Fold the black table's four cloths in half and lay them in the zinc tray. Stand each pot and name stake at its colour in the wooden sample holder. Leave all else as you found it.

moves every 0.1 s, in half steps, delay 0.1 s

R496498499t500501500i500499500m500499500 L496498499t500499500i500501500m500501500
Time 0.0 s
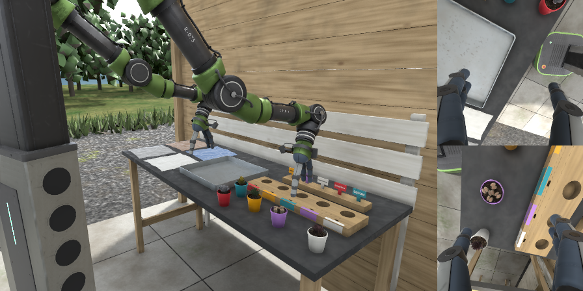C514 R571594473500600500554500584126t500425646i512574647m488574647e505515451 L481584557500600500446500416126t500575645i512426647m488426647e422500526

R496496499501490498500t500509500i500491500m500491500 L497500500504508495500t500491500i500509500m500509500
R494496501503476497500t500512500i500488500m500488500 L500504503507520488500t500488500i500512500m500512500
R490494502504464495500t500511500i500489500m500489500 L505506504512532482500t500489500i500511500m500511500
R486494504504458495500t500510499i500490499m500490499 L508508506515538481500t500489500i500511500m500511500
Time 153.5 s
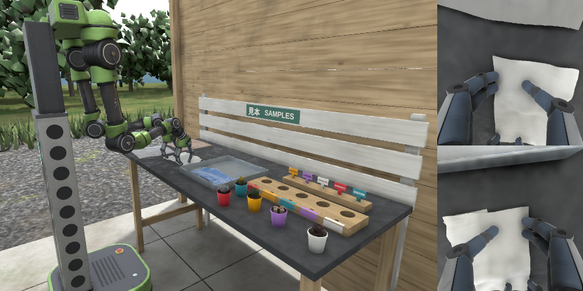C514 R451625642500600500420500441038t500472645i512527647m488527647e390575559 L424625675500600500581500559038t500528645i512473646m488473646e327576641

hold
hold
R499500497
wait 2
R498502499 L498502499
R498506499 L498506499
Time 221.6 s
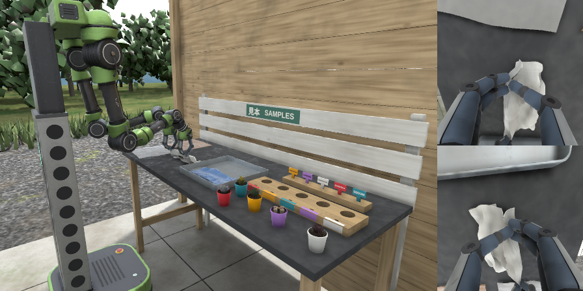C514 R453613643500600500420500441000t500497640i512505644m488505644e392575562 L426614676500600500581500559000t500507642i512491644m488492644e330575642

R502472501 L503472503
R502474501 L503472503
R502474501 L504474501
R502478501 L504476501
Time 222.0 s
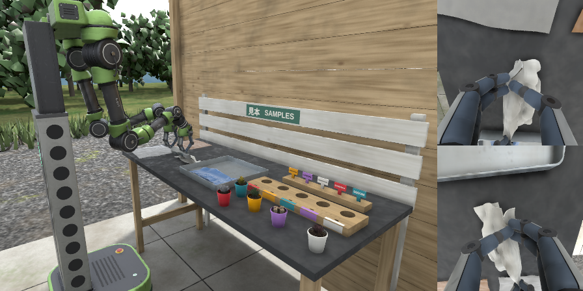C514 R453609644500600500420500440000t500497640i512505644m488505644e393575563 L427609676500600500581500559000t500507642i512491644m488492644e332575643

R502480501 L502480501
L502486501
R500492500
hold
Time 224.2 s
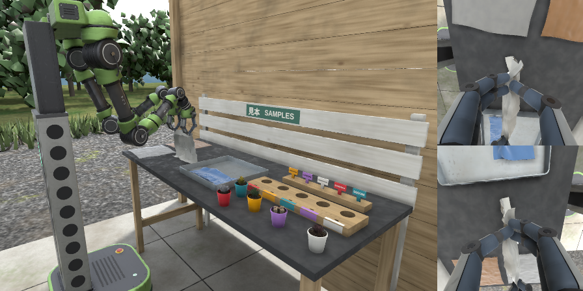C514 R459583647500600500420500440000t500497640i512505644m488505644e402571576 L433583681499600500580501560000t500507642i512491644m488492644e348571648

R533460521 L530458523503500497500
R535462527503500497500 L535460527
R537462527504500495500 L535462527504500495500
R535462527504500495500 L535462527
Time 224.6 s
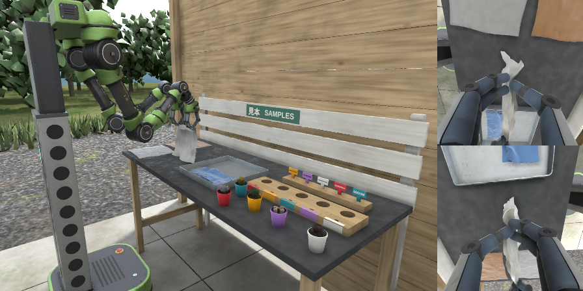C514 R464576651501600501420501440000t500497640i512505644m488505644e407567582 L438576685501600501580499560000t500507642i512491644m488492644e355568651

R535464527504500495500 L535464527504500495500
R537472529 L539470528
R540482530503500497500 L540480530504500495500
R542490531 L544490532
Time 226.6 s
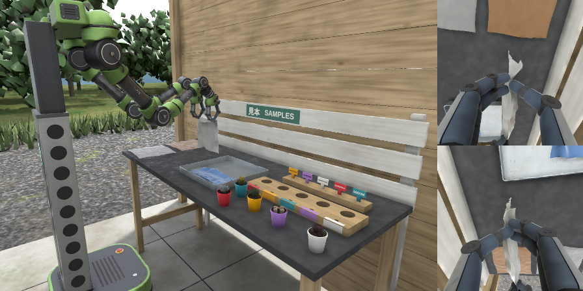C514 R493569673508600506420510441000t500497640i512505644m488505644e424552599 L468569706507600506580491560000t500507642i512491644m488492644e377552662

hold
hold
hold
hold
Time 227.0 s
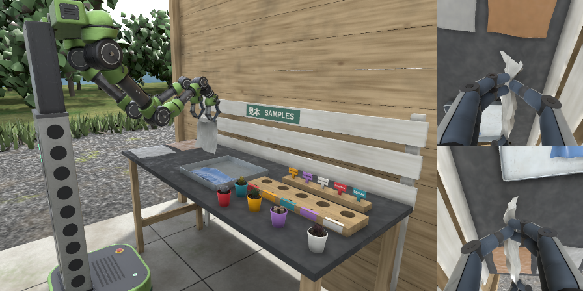C514 R493569673508599506420510441000t500497640i512505644m488505644e424552599 L468569706507600506580490560000t500507642i512491644m488492644e377552662

hold
R493506496 L493506496
R488514492 L490514492
R485522489 L485522489
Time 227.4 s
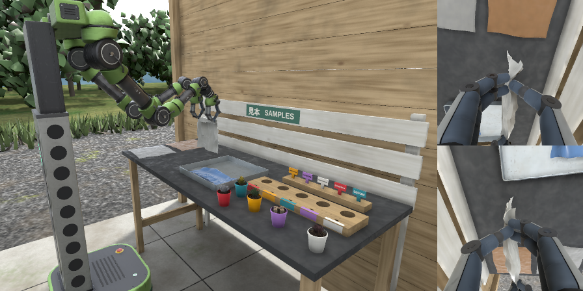C514 R493569673508599506420510441000t500497640i512505644m488505644e424552598 L468570706507600506580490560000t500507642i512491644m488492644e377552662

R484524486 L484524486
R482526485 L484526486501502498500
R480526485 L482528485
R478528484501500498500 L480528485
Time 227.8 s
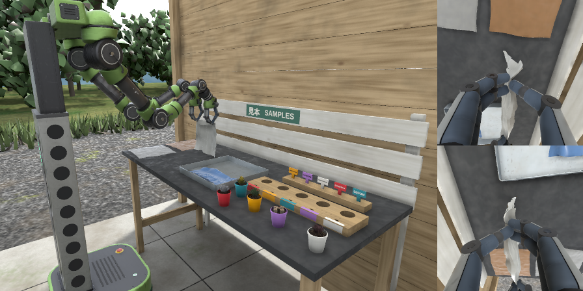C514 R491574671508599506420510441000t500497640i512505644m488505644e422555596 L465574704508600506580490559000t500507642i512491644m488492644e373555661

R477526482 L476526484501500496500
R473526480501500496500 L473524480
R472526478501500496500 L469526479502500494500
R470526477504500495500 L470526477504500495500
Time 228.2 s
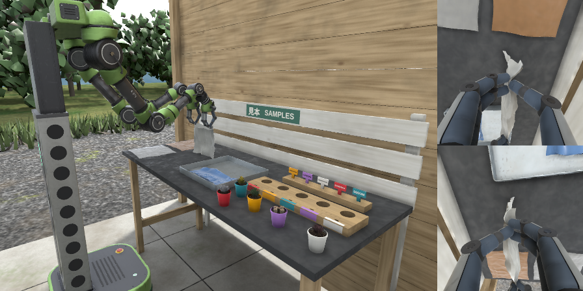C514 R487579668509599507420511441000t500497640i512505644m488505644e418559592 L462579702509599507580489559000t500507642i512491644m488492644e368559658

R468528477504500495500 L470526477504500495500
R468528477504500495500 L468528477504500495500
R468528477504500495500 L466528476504500495500
R468528477504500495500 L466530474504500495500
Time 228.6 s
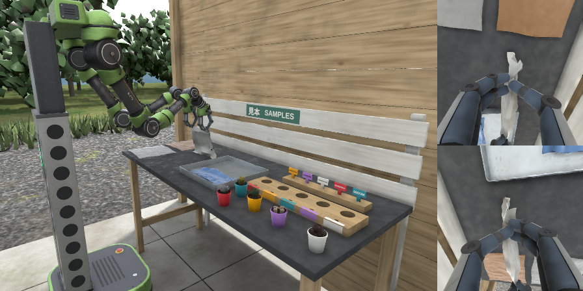C514 R482583665512599508421515441000t500497640i512505644m488505644e412564586 L457583698512599509580485559000t500507642i512491644m488492644e361564655

R466530474504500495500 L466530474504500495500
R465530473504500495500 L466530474504500495500
R465532473504500495500 L466530476504500495500
R465532473504500495500 L464532475504500495500
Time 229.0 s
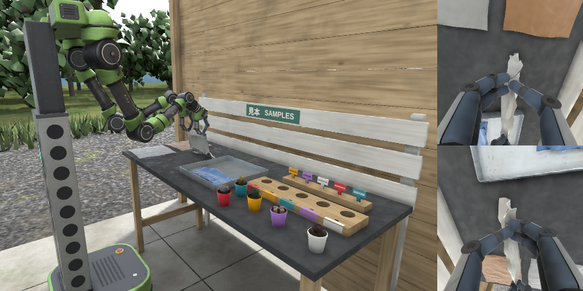C514 R477588661515598511421519441000t500497640i512505644m488505644e406568580 L452589694515598511579481558000t500507642i512491644m488492644e353569651

R465532473504500495500 L465532473
R465532473504500495500 L465534473504500495500
R465532473 L465532473504500495500
R465534473504500495500 L465534473504500495500
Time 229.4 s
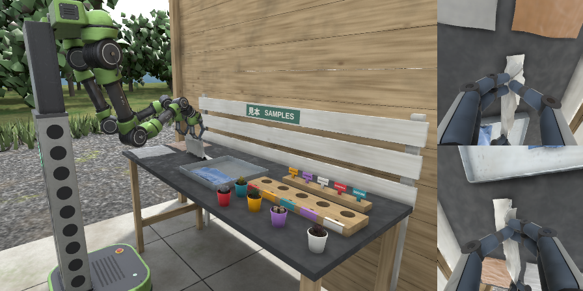C514 R471594656518598513422522442000t500497640i512505644m488505644e400572572 L446594690518598513579478558000t500507642i512491644m488492644e344572647

R465534473504500495500i500482490 L465532473504500495500
R465534473504500495500 L465534473504500495500
R465532473504500495500 L465532473504500495500
R465534473504500495500 L464534475504500495500
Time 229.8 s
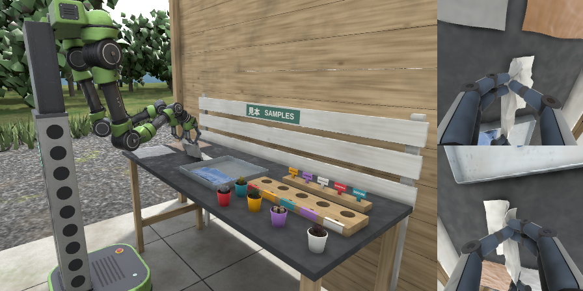C514 R465600652521597515422526442000t500497640i512505644m488505644e394574565 L440600686521597515578474557000t500507642i512491644m488492644e335574644

R465534473504500495500 L465532473504500495500
R462532475504500495500 L463532473504500495500
R463532473504500495500 L463532473504500495500
R463530473504500495500 L463530473504500495500
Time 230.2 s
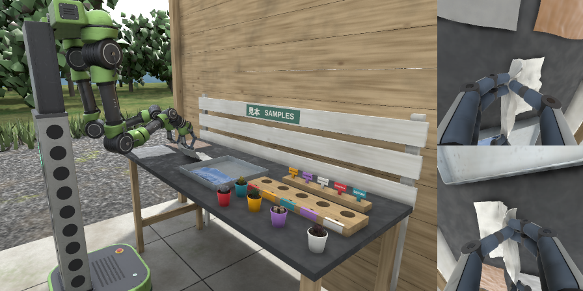C514 R460606648524596517423529443000t500497640i512505644m488505644e388576557 L434606681524596517577471557000t500507642i512491644m488492644e326576641

R463528473504500495500 L463528473504500495500
R463528473504500495500m500482491 L465528473504500495500
R465528473504500495500 L465528473504500495500
R465528473504500495500 L465528473504500493500
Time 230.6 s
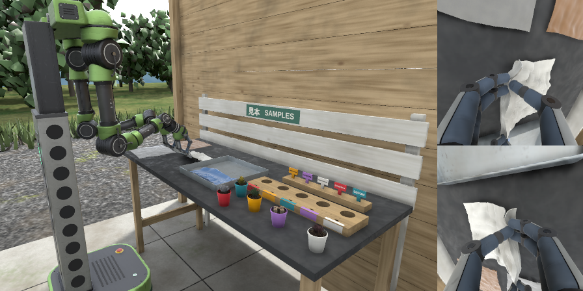C514 R453611643526594519424533444000t500497640i512505644m488505644e383576548 L428611677527594520576467556000t500507642i512491644m488492644e317576638

R466526474504500495500 L465526473
R466526476504500495500 L466526476504500495500
R466526476506500496500 L468526477504500495500
R466524476506500494500 L468524477504500493500
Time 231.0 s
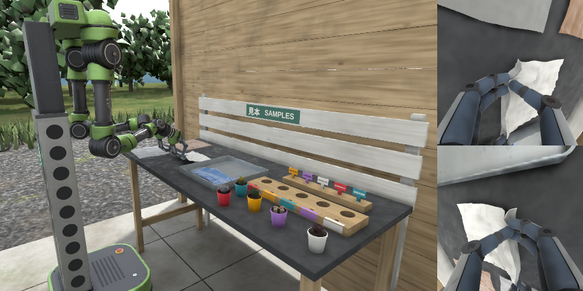C514 R448616639529593521425536445000t500497640i512505644m488505644e379576541 L423616673529593522575464555000t500507642i512491644m488492644e308575637

R468522475 L468522477504500493500
R468520475504500495500 L468520477504500495500
R470518477504500495500 L468518477504500495500
R470518477504500495500 L470518477504500495500
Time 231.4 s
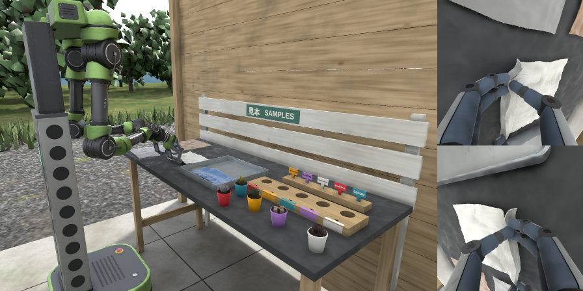C514 R443620635532592524426540446000t500497640i512505644m488505644e377574534 L418620669533591524574459554000t500507642i512491644m488492644e301574637

R469516479504500495500 L470514477
R472512478 L472512478
R471508480 L473508480501500498500
R475506481 L473506480
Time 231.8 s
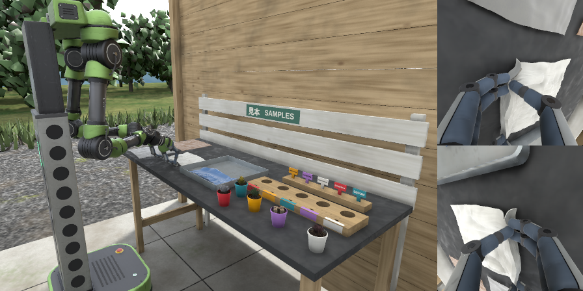C514 R438623632535590526427543447000t500497640i512505644m488505644e376573527 L413622665535590525573457554000t500507642i512491644m488492644e295573637

R477506482 L476506484
R484504486 L483504488
hold
hold
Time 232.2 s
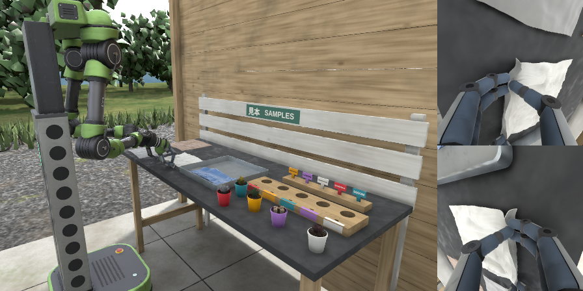C514 R434624629535590526427544447000t500497640i512505644m488505644e375572523 L409624663535590526572456554000t500507642i512491644m488492644e291572638

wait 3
Rt500515491i500484492m500485492 Lt500482489i500516493m500515493
R498500499t500504498i500495497m500496497 L498500499502500501500t500493497i500506498m500505498
Rt500489504i500508501m500508501 Lt500507503i500495502m500494502
Rt500484505i500512502m500513502 Lt500512504i500491503m500490503
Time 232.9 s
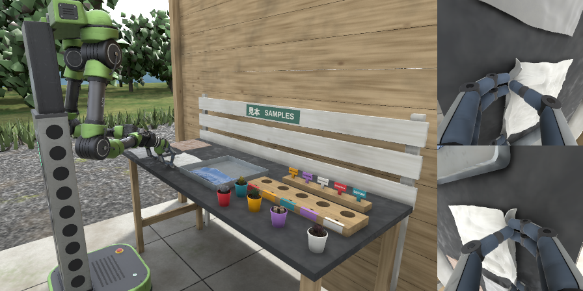C514 R433624628535590526427543447000t500497640i512505644m488505644e375572523 L408624662535590526572456554000t500507642i512491644m488492644e290572639

Rt500483505i500513502m500513502 Lt500513504i500490503m500489503
R498500499498500499500t500491503i500508502m500508502 L499498497499500502500t500508502i500493501m500494501
R497500497494500504500t500497501i500503501m500503501 L497500497496500507500t500503500i500498500
R495500496490500511500 L493500496490500511500
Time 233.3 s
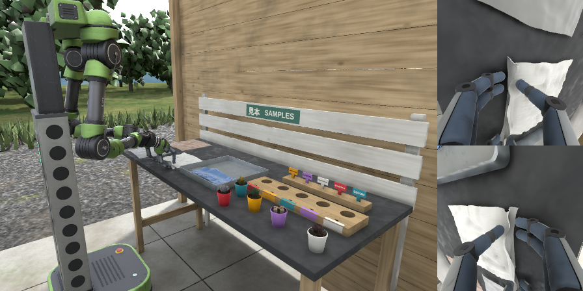C514 R433624628535590526427543447020t500481646i512518646m488518646e376572523 L408624662535590526573457553020t500519646i512482647m488482647e290572639

R494500494489500515500 L491500495489500515500
R492500493488500517500 L492500493486500516500
R489500494487500519500 L492500493487500519500t500499500
R490502492487500519500 L492502493488500517500
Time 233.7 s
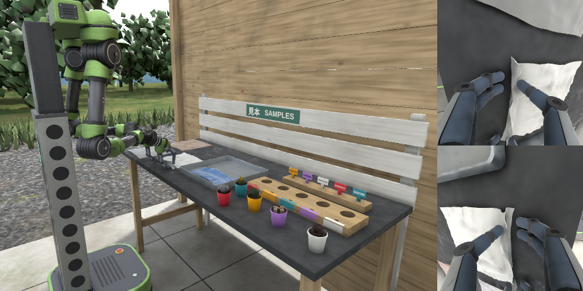C514 R432624628528594520425535444021t500480646i512518647m488518647e375572525 L407624661528594521576465556020t500520645i512482647m488482647e292572638

R490500492 L490500492492500512500
R490500492 L490500492
R488498492497498501500 L488498492
R488498492 L489500490
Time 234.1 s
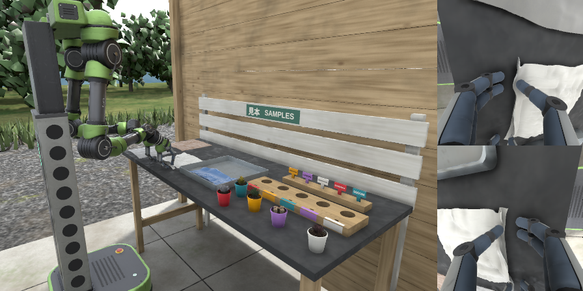C514 R431624626520597515422525443021t500480646i512518647m488518647e375573527 L406624660520597515578475557019t500519645i512482647m488482647e294573637

R488498492 L489498490
R488496492 L488496492
R486480491499500502500 L486478491497500501500
R485460489 L485460489497500503500
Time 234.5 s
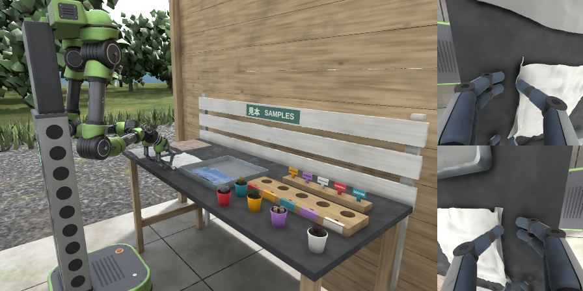C514 R429624625520597514422525442021t500480646i512518647m488518647e375572525 L404624659520597515578475557019t500519645i512482647m488482647e293572638

R483444488499500504500 L483444488
R487440489497500503500 L487440489499500504500
R503444503496500505500 L503444503496500505500
R523454518494500506500t500497500i500504500m500504500 L524454516496500507500t500505500i500496500m500496500
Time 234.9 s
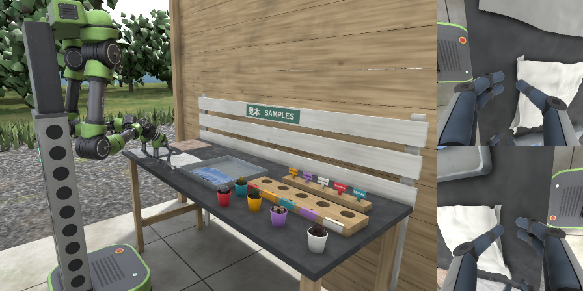C514 R426617623518597514422523442021t500480646i512518647m488518647e375572524 L401616657519597514578477558019t500519645i512482647m488482647e291572638

R540460530493500508500t500488500i500512500m500512500 L540460530493500508500t500513500i500487500m500487500
R547464535493500508500t500486500i500514500m500514500 L546464534492500510500t500515500i500485500m500486500
R547464535493500508500 L547464535492500510500i500489500m500489500
R546464532493500508500 L546464534495500509500t500505500
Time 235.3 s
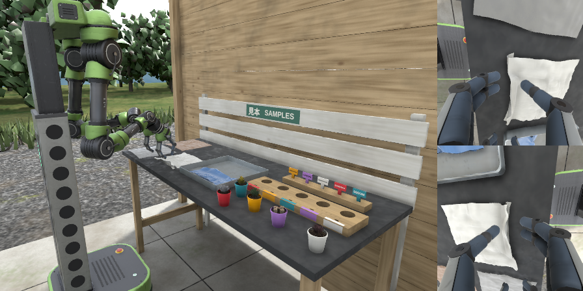C514 R431609627514598510421518441039t500471646i512527647m488527647e377574533 L406609661514598510579482558039t500529646i512472647m488473647e300574637

R544464532495500509500 L544464534495500509500
R544464532495500509500 L544464534495500509500
R546464534493502508500 L544464532493500508500
R546464534493500508500 L546464532493500508500
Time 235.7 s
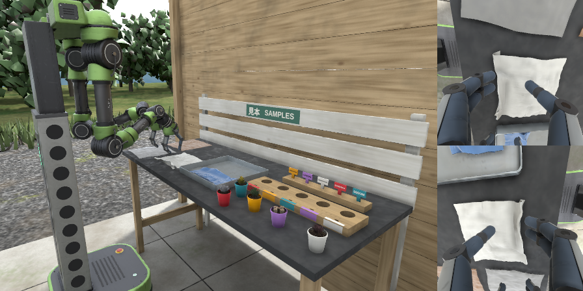C514 R439603633509599507421511440050t500466646i512533647m488533647e382576546 L414603667509599507580489559049t500534645i512467647m488467647e314576638

R546464534493500508500 L544466534495500509500
R544462532493500508500 L544464534495500509500
R544462534493500508500 L544464534495500509500
R542464531495500509500 L542464531494500506500
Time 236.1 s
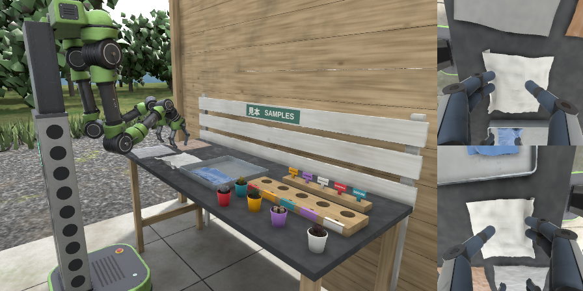C514 R447598639504600503420505440050t500466646i512533647m488533647e389575559 L422598672503600503580495559049t500534645i512467647m488467647e328575641

R528476522496500505500 L530474523496500505500
R515486511
hold
hold
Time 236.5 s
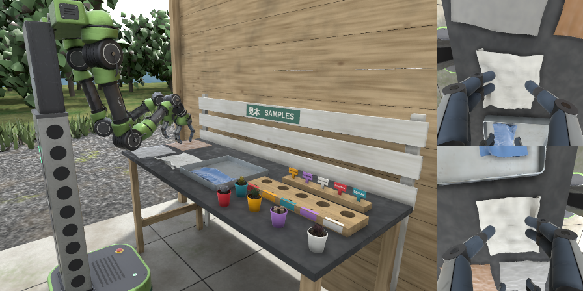C514 R453593643500600500420500440050t500466646i512533647m488533647e395574567 L428593677500600500581500559049t500534645i512467647m488467647e338574644

R497498497
hold
hold
hold
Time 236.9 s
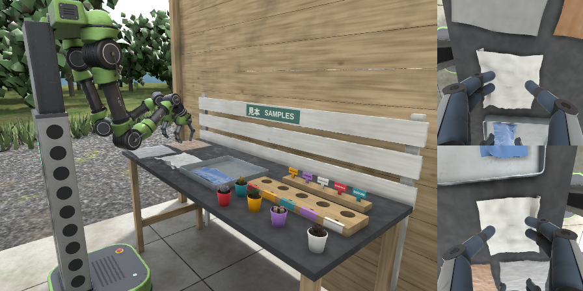C514 R453593643500600500420500440050t500466646i512533647m488533647e395574567 L428593677500600500581500559049t500534645i512467647m488467647e338574644

L498500499
hold
hold
R497512497 L497512497
R497524497 L497524495
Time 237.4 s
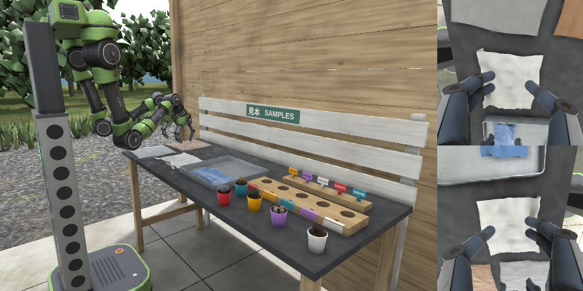C514 R453593643500600500420500440050t500466646i512533647m488533647e395574567 L428593677500600500581500559049t500534645i512467647m488467647e338574644

R496536494 L496536494
R496540494 L496540492
R496544494 L494544492
R494548492 L494548492
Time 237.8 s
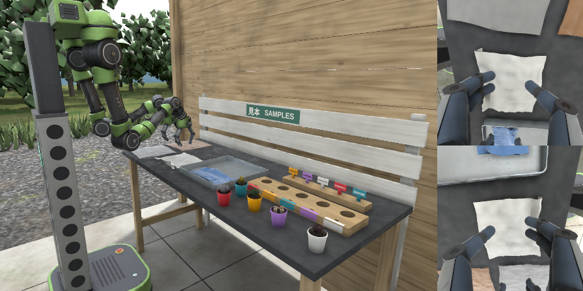C514 R452598642500600500420500440050t500466646i512533647m488533647e394574565 L427598676500600500580500559049t500534645i512467647m488467647e336574644

R494552492 L496550492
R494554492 L497554491
R494556492 L495554490
R494554492502500501500 L495554490
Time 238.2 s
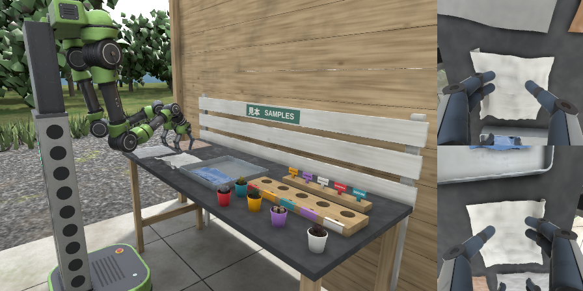C514 R452607641500600500420500440050t500466646i512533647m488533647e392575562 L427607675500600500580500559049t500534645i512467647m488467647e333575642

R494552492 L494552492
R496552494 L494552492
R496550494 L496550494
R497546497 L497546497
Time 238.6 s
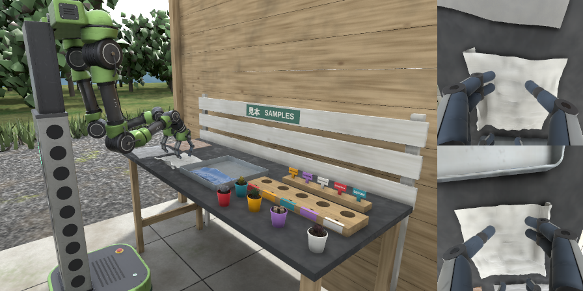C514 R451616640500600500420500440050t500466646i512533647m488533647e390575559 L426616673500600500581500559049t500534645i512467647m488467647e330575642

R499542497 L498542499
R498536499 L498536499
R498522499 L498524499
hold
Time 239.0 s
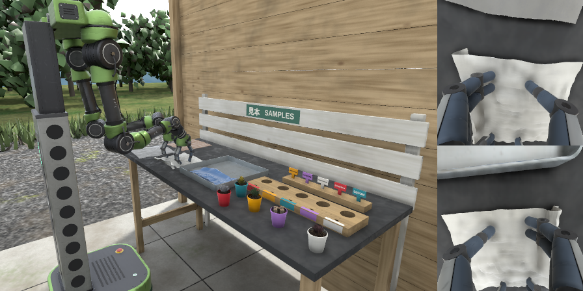C514 R451624640500600500420500440050t500466646i512533647m488533647e389576558 L426624673500600500581500559049t500534645i512467647m488467647e329575641

R498502499
hold
L498498499498500499500
hold
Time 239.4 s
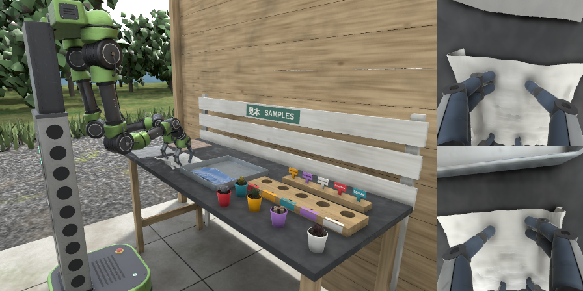C514 R451625640500600500420500440050t500466646i512533647m488533647e389576557 L426625673500600500581500559049t500534645i512467647m488467647e328575641

hold
hold
R498500499 L498502499
R498506499 L498506499
R498510499 L498512499
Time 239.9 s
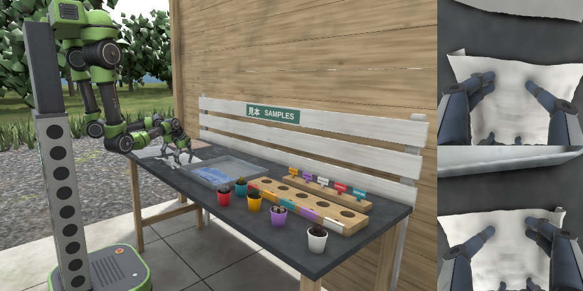C514 R451625640500600500420500440050t500466646i512533647m488533647e389576558 L426625673500600500581500559049t500534645i512467647m488467647e328575641

R499514497 L500514500
R499514497 L501512498
R499512497 L499512497
Ri500501500
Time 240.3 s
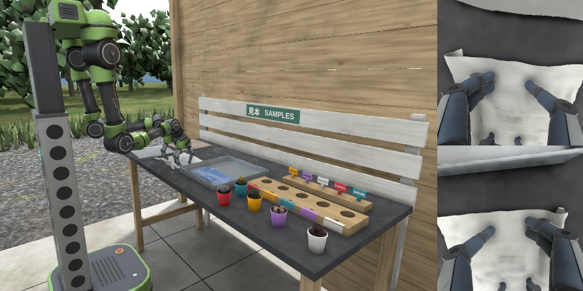C514 R451627640500600500420500440049t500466646i512532646m488532647e389575558 L426627673500600500581500559049t500533645i512467646m488467646e329575641

R500508500 L498510499t500501500
L498508499
Ri500501501
R501506498i500501501m500501500 L498506499
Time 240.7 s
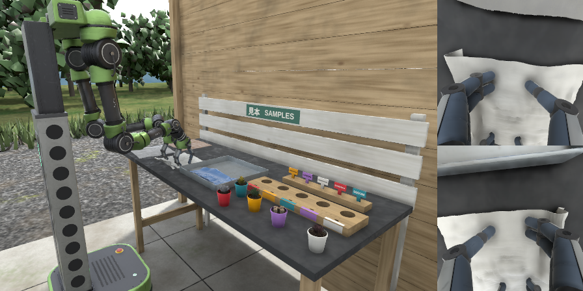C514 R451627640500600500420500440049t500466646i512533646m488533646e389575558 L426627673500600500581500559049t500534645i512467646m488467646e329575641

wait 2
R499506497t500499500m500501501 Li500500501
Rt500501500m500500501 Lt500496500i500503500m500503500
Rt500512497i500492499m500492499 Lt500484496i500512498m500512498
Rt500523493i500483497m500483496 Lt500474491i500520495m500520495
Rt500528489i500477494m500477494 Lt500473490i500524494m500522494
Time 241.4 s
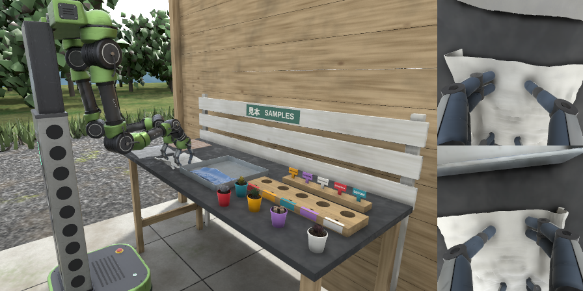C514 R451627640499600500420500440046t500469645i512533646m488533646e389576558 L426627673500600500581500559044t500530645i512467646m488470646e329575641

R502504501t500524491i500475494m500478494 Lt500481493i500522494m500518495
Rt500512496i500483496m500487497 L500504500t500493500i500510499m500509499
R498500499t500501503i500494501m500496501 L499502497t500523510i500485506m500484506
R496498499t500494506i500500502m500502503 L496498499t500528510i500481506m500480506
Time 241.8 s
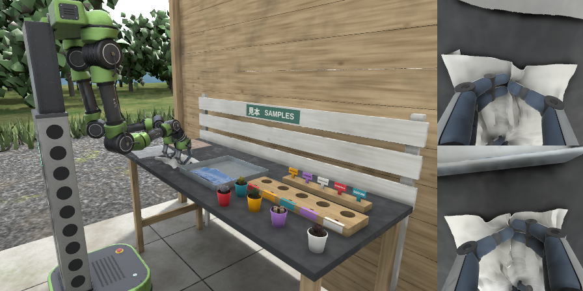C514 R451628640500600500420500440000t500497636i512511641m488509641e389576558 L426628673500600499581501559000t500505637i512489641m488490641e328576641

R498498499500500500500t500496505i500500502m500501503 Li500478505m500479505
Rt500499502i500499501m500499501 L496504499t500516503i500482503m500483503
Rt500502501i500498501m500497500 Lt500511502i500486502m500487502
R501502498t500502500i500497500m500496499 Lt500509501
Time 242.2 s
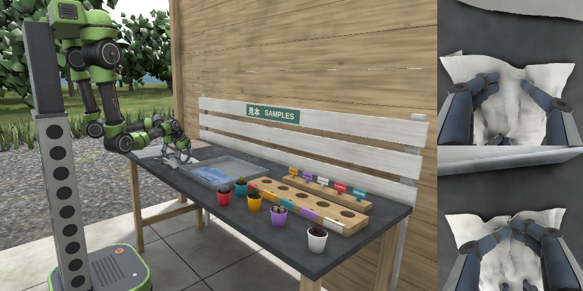C514 R451627640500600500420500440000t500494641i512510643m488510644e389576558 L426627673500600500581500559036t500527646i512474646m488474647e328575641

Lt500503500
Rt500498502i500499500m500500501 Lt500502500m500492501
R499504497t500497503i500500501m500502502
R499506497t500496503i500501501m500503502 Lt500501500i500492502
Lm500493501
R499508497t500495502i500501501 Li500493502
Rt500494503i500502502m500502501 Lt500500501m500494501
Rt500492503i500503502m500503501 Lt500499500
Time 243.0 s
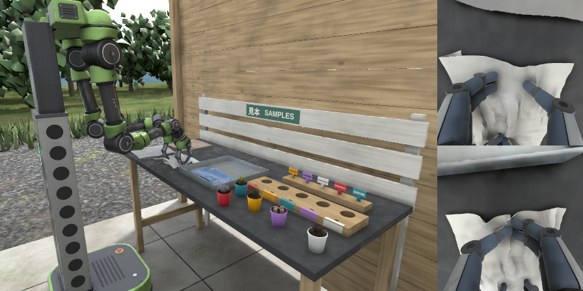C514 R451627640500600500420500440000t500494642i512510645m488510645e389576558 L426627674500600500581500559041t500530646i512472647m488471647e329575641

Rt500491503i500504502m500504501 Li500493502m500495502
Rt500491503 Lm500496502
R501506498t500490503i500505502m500504501 Lt500499500i500494502
Rt500490504i500506503m500504502 Lm500497501
Rt500490504i500507503m500505502
